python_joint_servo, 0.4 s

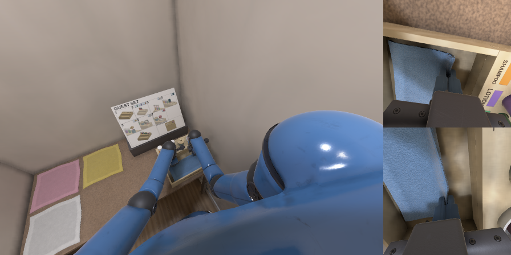R joints 9 10 80 0 -90 -99, 491 -280 42, 0 0 -100, 100 0 0, 4. L joints -39 32 46 0 -78 129, 491 -115 41, 0 0 -100, 100 0 0, 6. Torso joints 810. Base. Camera 97 -38 911, 55 -31 -78, -49 -87 0
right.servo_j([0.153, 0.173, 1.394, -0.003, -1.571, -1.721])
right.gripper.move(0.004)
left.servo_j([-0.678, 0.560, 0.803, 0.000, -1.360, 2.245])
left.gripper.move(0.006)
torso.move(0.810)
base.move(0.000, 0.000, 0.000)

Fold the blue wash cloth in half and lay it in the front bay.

right.servo_j([0.150, 0.196, 1.342, -0.003, -1.540, -1.718])
right.gripper.move(0.002)
left.servo_j([-0.673, 0.609, 0.691, -0.007, -1.300, 2.249])
left.gripper.move(0.007)
